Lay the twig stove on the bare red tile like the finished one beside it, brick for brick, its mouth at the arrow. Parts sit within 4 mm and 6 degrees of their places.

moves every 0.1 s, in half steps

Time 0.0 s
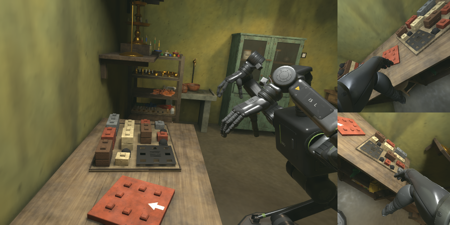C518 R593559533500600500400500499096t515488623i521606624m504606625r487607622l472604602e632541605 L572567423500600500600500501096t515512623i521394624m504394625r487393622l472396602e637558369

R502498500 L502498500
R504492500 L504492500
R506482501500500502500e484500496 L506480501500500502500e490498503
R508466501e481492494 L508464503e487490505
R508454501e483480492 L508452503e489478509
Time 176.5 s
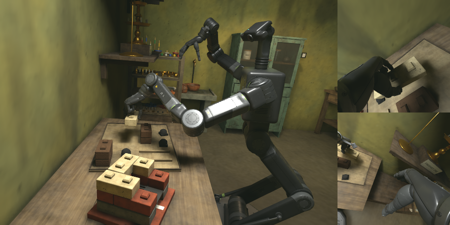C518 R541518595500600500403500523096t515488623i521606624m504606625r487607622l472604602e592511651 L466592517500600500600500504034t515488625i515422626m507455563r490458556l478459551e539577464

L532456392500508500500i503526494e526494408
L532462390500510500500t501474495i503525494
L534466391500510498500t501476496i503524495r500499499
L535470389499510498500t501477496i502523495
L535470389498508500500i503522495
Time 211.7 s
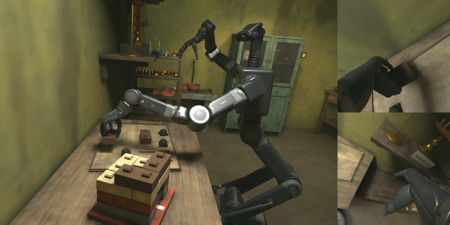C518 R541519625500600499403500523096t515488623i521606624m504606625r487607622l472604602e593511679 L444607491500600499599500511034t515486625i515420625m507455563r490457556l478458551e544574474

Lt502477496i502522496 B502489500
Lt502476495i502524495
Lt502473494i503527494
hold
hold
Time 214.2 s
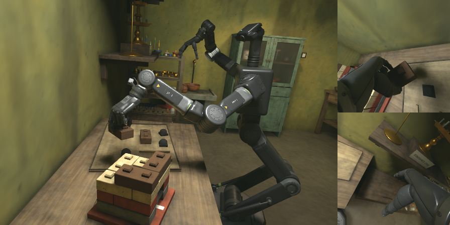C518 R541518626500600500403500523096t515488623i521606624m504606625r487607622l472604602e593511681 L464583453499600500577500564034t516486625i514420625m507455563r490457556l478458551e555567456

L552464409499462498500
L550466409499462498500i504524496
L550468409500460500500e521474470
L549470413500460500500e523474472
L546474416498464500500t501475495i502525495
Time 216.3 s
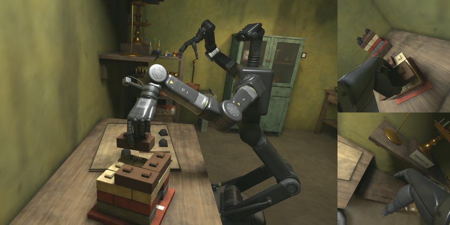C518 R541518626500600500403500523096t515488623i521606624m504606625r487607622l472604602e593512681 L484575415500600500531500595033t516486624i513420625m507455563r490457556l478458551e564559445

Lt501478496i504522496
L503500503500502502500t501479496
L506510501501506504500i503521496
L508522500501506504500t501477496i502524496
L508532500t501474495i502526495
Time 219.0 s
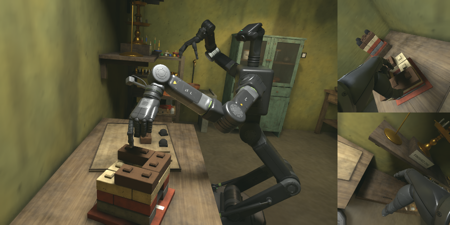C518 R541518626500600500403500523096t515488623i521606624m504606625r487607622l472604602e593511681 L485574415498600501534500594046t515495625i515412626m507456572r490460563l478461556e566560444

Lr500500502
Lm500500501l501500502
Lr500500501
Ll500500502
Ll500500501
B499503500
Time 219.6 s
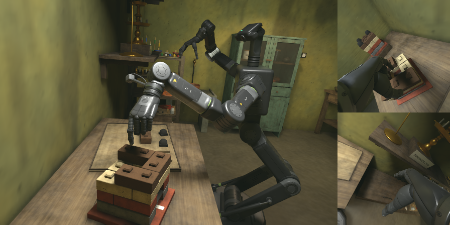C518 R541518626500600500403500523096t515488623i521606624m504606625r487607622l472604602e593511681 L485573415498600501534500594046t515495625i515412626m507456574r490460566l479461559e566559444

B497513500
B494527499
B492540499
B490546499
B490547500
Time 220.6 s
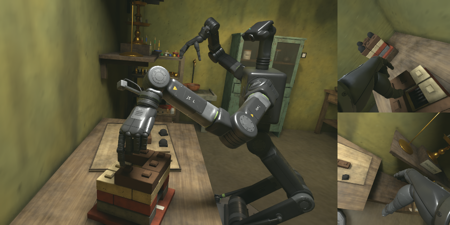C518 R541518595500600500403500524096t515488623i521606624m504606625r487607622l472604602e594512652 L484573385498600501534500594046t515495625i515412626m507456574r490460566l479461559e565559413

hold
hold
hold
hold
hold
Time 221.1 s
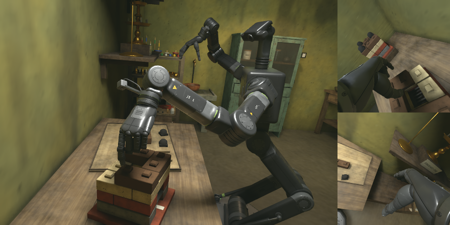C518 R541518595500600500403500524096t515488623i521606624m504606625r487607622l472604602e593511651 L484573385498600501534500594046t515495625i515412626m507456574r490460566l479461559e565559414

hold
hold
hold
hold
L501486504500502500500
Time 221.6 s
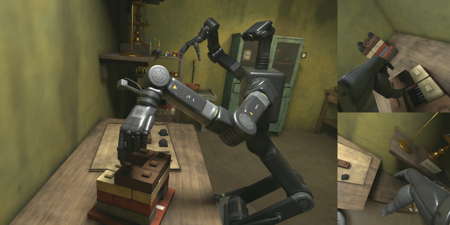C518 R541518596500600500403500524096t515488623i521606624m504606625r487607622l472604602e593511651 L484573386498600500534500594046t515495625i515412626m507456574r490460566l479461559e565559414

L497476512500504500500
L490472533500512500500
L486480552500522500500
L479488573500530500500
L476496587500534500500
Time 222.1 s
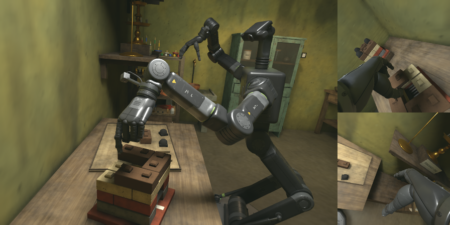C518 R541518596500600500403500524096t515488623i521606624m504606625r487607622l472604602e593511651 L481569395499600501547500588046t515495625i515412626m507456574r490460566l479461559e563559416

L473502600500538500500
L476508605500540500500
L476514612500540500500
L480516614500538500500
L483518617500538500500
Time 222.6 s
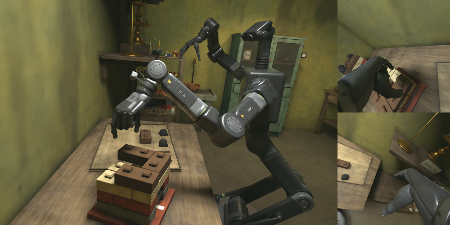C518 R541518596500600500403500524096t515488623i521606624m504606625r487607622l472604602e593511651 L475571421499600500573500568046t515495625i515412626m507456574r490460566l479461559e558565421

L486520616500536500500e482520527
L489522617500534500500e481520528
L494522616500532500500e478522532
L498524616500530500500e477524536
L500524615500528500500
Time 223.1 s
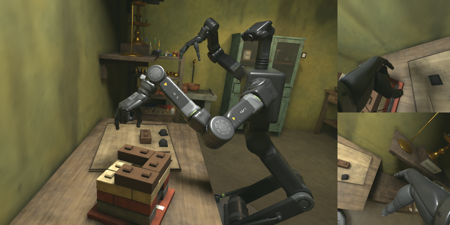C518 R541518596500600500403500524096t515488623i521606624m504606625r487607622l472604602e593512651 L472578451500600500590500544046t515495625i515412626m507456574r490460566l479461559e553570429

L504524616500526500500
L506526614502522500500
L511528613502520500500
L515530614500520500500
L519530615500518500500
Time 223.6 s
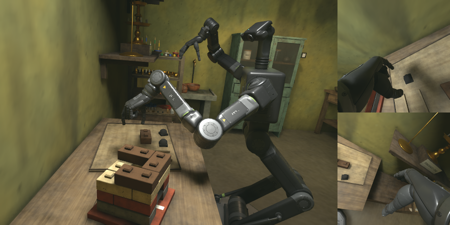C518 R541518596500600500403500524096t515488623i521606624m504606625r487607622l472604602e593511651 L473585480500600500597500525046t515495625i515412626m507456574r490460566l479461559e548577440

L519530611500514500500
L524532610500512500500
L526534609500512500500e487520557
L529534605500510500500e489520555
L528534599500506500500e493520558
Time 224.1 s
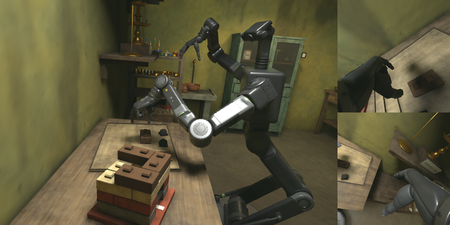C518 R541518596500600500403500524096t515488623i521606624m504606625r487607622l472604602e593511651 L478594508500600500599500514046t515495625i515412626m507456574r490460566l479461559e544583455

L527532586500504500500e496520552
L523530569
L518526545502502500500
L512520527
L506510512
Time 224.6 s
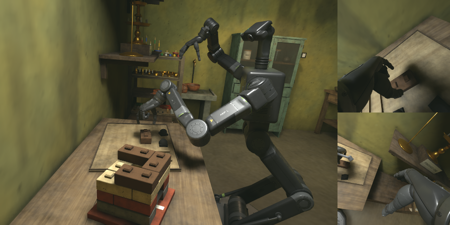C518 R541518596500600500403500524096t515488623i521606624m504606625r487607622l472604602e593511651 L483602524500600500599500511046t515495625i515412626m507456574r490460566l479461559e544587464

hold
hold
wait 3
L501498496
hold
L501498496
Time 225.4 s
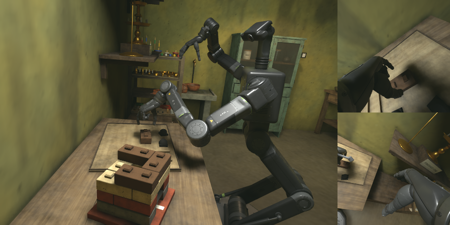C518 R541518596500600500403500524096t515488623i521606624m504606625r487607622l472604602e593511651 L483602524500600500599500511046t515495625i515412626m507456574r490460566l479461559e545588464

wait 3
Li500499500m500500501
Lt499504500i502494500m499499511
Lt499510500i505488500m498488533
Lt500514499i506485499m499459546
Lt500512498i506489498m501446535
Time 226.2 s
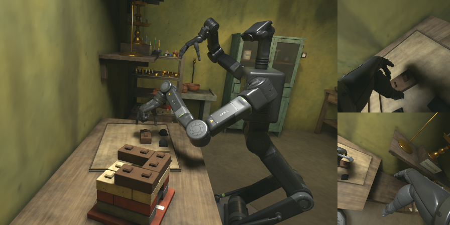C518 R541518596500600500403500524096t515488623i521606624m504606625r487607622l472604602e593511651 L483602524500600500599500511069t515505624i520399625m505443610r490460566l479461559e545588464

Lm502457517
Lm501474502
hold
hold
hold
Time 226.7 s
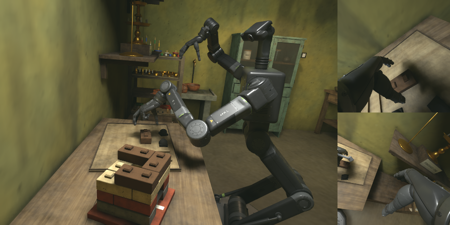C518 R541518596500600500403500524096t515488623i521606624m504606625r487607622l472604602e593511651 L483602524500600500599500511096t515512623i523394624m506394625r490460566l479461559e545588464

hold
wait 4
L500530498t500490501i500509501m500505500
L500560498t500484501i500515501m500511500
L500568498t500485501i500515501m500513500
L500552498500500500500t500493500i500506500m500512500
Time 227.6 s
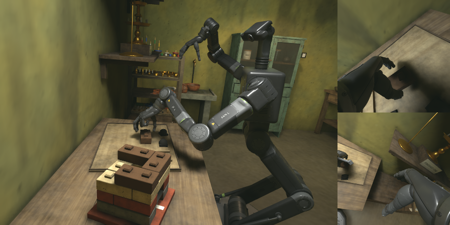C518 R541518596500600500403500524096t515488623i521606624m504606625r487607622l472604602e593511651 L483613523500600500599500511073t515496624i523410625m506406625r490460566l479461559e548591463

L500536498t500497500i500503500m500505500
L500524498t500497500m501500500
L502514499t500499500m500502500
L502508500
hold
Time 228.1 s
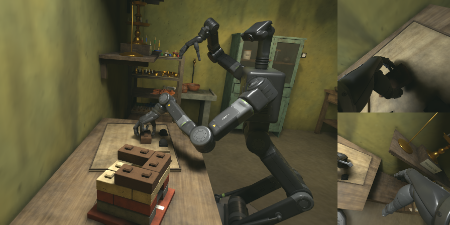C518 R541518596500600500403500524096t515488623i521606624m504606625r487607622l472604602e593511651 L483618523500600500599500511068t515494624i523411625m506411625r490460566l479461559e550594463

hold
hold
Lt500493500i500506500m500506500
L502498499t500489500i500512500m500511500
L502500499t500493500i500503500m500502500
Lt501480498i500508500m500507499r500500498l500500498
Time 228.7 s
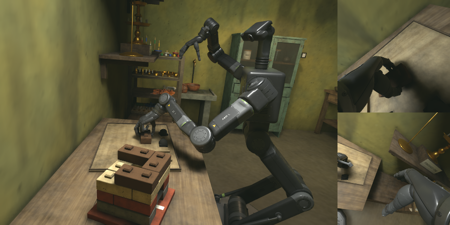C518 R541518596500600500403500524096t515488623i521606624m504606625r487607622l472604602e593511651 L483619523500600500599500511055t515487624i523418625m506418625r490460566l479461559e550594463

Lt503464491i499516498m500515496r500500497
L500498498t504455485i498524496m500521494r500500497l501500497
L500496500m499521494r500500497
L500492500t504456484i498526494m499524493r500500497l501499498
L500482498t504460487i498524495m499522494r500500497l501499498
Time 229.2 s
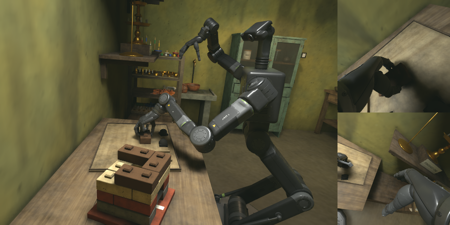C518 R541518596500600500403500524096t515488623i521606624m504606625r487607622l472604602e593511651 L483618523500600500599500511050t515484624i523419625m506419625r490460561l479460555e550594463

L501470496t503466490i499520497m500518496r500500497l500500498
L500450490t502472493i499516498m500514497l500500498
L501434480500502500500t501478496i500512499m500511498r500499497l500500498e481472485
L497420460498504500500t501483497i499510499m500509498l500499498
L497416444498506500500t501486498i499508499m500507498
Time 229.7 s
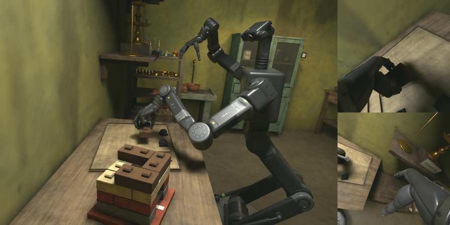C518 R541518596500600500403500524096t515488623i521606624m504606625r487607622l472604602e593511651 L482605518500600499600500509052t515485624i524419625m506419625r491459557l479460552e547589460

L495418425498508500500t501486498i499509499r499499499l500499499
L494424412498508500500t501480497i499512499m500510498l500499499
L491432406498508500500t502470493i499516498m500514497r499498499
L492438402500510500500t503465491i499518497m499516496
L492446400498510500500t503466491
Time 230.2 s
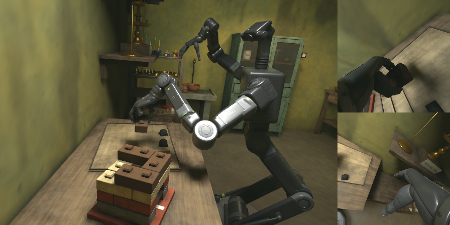C518 R541518596500600500403500524096t515488623i521606624m504606625r487607622l472604602e593511651 L480588495500600499600500502051t515485624i524419625m506420625r490457556l478458551e547581445

L493450398498510501500
L491452395498510501500t502469492i499516497m500514496e526464432
L491456395498510500500t502471493i499515498m500513497e529462435
L492460393498510500500t502473494i499514498m500512497
L492464393498512500500t502475495i499513498m499511497
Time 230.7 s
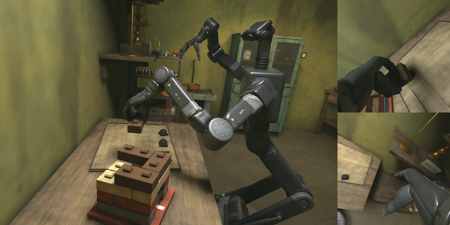C518 R541518596500600500403500524096t515488623i521606624m504606625r487607622l472604602e593511651 L478578468500600497600500492051t515485624i524419625m507419625r490457556l478458551e554572429

L492466393498512501500t501477496i499512499m499511498
L492466391498510501500t501478496m499510498
L493470390496510501500m500510498
L492474391496510501500
L492476391498510501500t502475495i499514498m500512497
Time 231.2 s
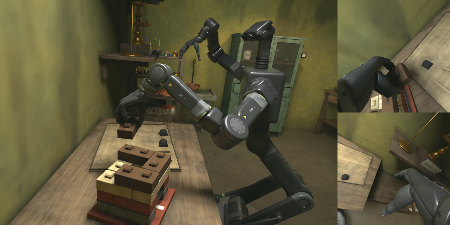C518 R541518596500600500403500524096t515488623i521606624m504606625r487607622l472604602e593511651 L475572440500600495598500483052t515486624i524419625m507419625r490457556l478458551e561565418

L492478391498510501500t502472494i498515498m499513497
L492482391498512501500t502471494m499514497
L492488391498512501500
L492492393498510501500t502472494
L492500400496510501500
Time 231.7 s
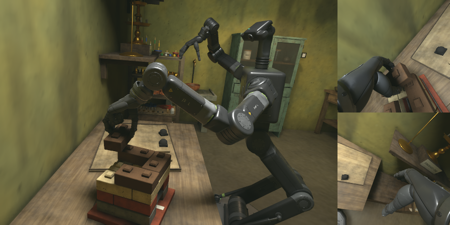C518 R541518596500600500403500524096t515488623i521606624m504606625r487607622l472604602e593511651 L472570412498600495596500473051t515485624i523419625m506419626r490457556l478458551e563558415

L495508415496508501500
L497516434498508500500t502473494i499514498m500512496
L499520459
L501520480498502501500
L502510492
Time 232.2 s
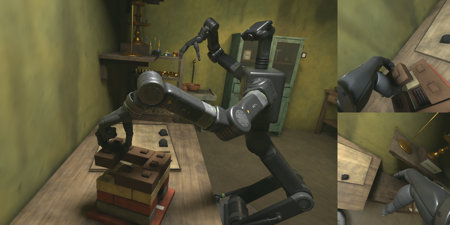C518 R541518596500600500403500524096t515488623i521606624m504606625r487607622l472604602e593511651 L471576399498600494595500469051t515485624i523419625m506419625r490457556l478458551e561556416

hold
hold
L503494503
hold
L503500505498502501500
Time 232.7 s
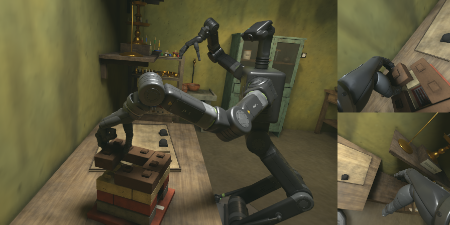C518 R541518596500600500403500524096t515488623i521606624m504606625r487607622l472604602e593511651 L471576399498600493595500469051t515485624i523419625m506419625r490457556l478458551e561556416

L504512507493504503500
L506526508491504502500
L509536506
L509536504
L507530504
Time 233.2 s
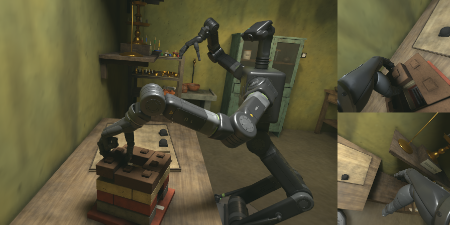C518 R541518596500600500403500524096t515488623i521606624m504606625r487607622l472604602e593511651 L472585400497599490594500467051t515485624i523419625m506419625r490457556l478458551e565560414

L505518503
L503510503
L503506503t501472493i499515498m500513497
L503504503
hold
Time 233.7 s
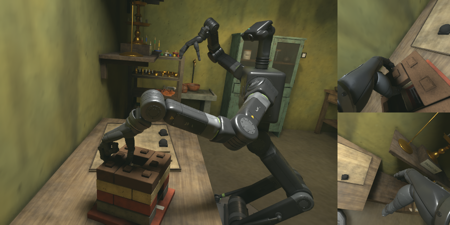C518 R541518596500600500403500524096t515488623i521606624m504606625r487607622l472604602e593511651 L472588400496599489594500467051t515485624i523419625m506419625r490457556l478458551e567562414

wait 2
L501500502t501486498i500507499m500506499
Lt501500500i499500500m500501500
L501498502t500501500i500499500m500499500
L501494502t500501500i500498500m500498500
L502486500t500501500i500498500m500498500
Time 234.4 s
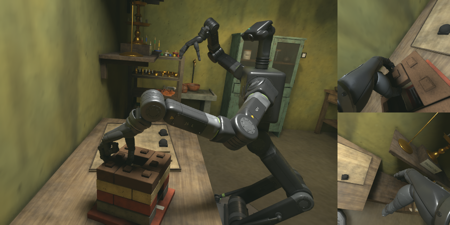C518 R541518596500600500403500524096t515488623i521606624m504606625r487607622l472604602e593511651 L472588400497599489594500467056t514489624i523417625m506418625r490457556l478458551e567562414

L503476503t500502500i500497500m500497500
L505460513500502500500t501507500i500495500m500495500r500502503l500501503
L509452531500506500500t501505500i500497500m500497500r500503504
L515454559500510500500t500502500r500502507l501502506
L524466582502514500500
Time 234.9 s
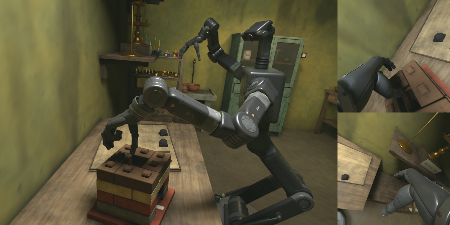C518 R541518596500600500403500524096t515488623i521606624m504606625r487607622l472604602e593511651 L474579408496599490593500462065t515494624i523413625m506414625r490460562l478460556e567560413

L528480601502516499500t500499500r500500504l500500503
L531490608502518499500l500500502
L530498612502518499500i501501500r500500502
L530504612504518499500e506514499
L530508612504520499500l501500501e501514502
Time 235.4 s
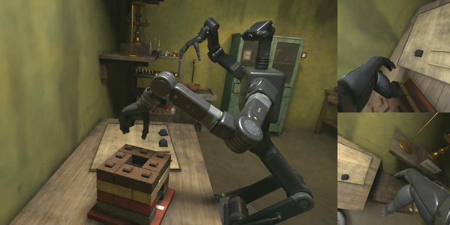C518 R541518596500600500403500524096t515488623i521606624m504606625r487607622l472604602e593511651 L481578435495600492586500449064t515493624i524414625m506414625r490460565l478461559e570564412

L530510610502520499500
L530512612502518499500
L530516612503518497500
L528518611505518497500
L528518609504518499500
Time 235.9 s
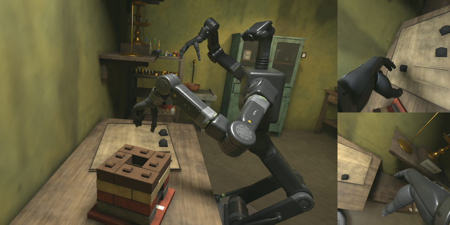C518 R541518596500600500403500524096t515488623i521606624m504606625r487607622l472604602e593511651 L488582463496600495576500435064t515493624i524414625m506414625r490460566l479461559e567569416

L528518609502518499500
L528520609502520499500
L530522610502520499500
L530522610502518499500
L529522607502518499500
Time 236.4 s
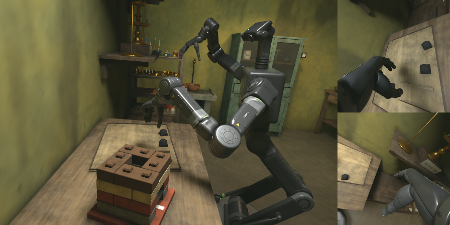C518 R541518596500600500403500524096t515488623i521606624m504606625r487607622l472604602e593511651 L495588491497600497565500424064t515493624i524414625m506414625r490460566l479461559e561577425

L529524607502518499500
L529528607502518499500
L529530607502518499500
L529528605502518499500
L529530605500518498500
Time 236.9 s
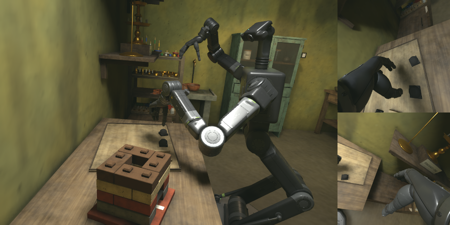C518 R541518596500600500403500524096t515488623i521606624m504606625r487607622l472604602e593511651 L502596518498600499552500414064t515493624i524414625m506414625r490460566l479461559e553584440

L528532603500516498500
L525532596502516499500
L522532581502514499500
L518528564502510499500
L514522544502508500500
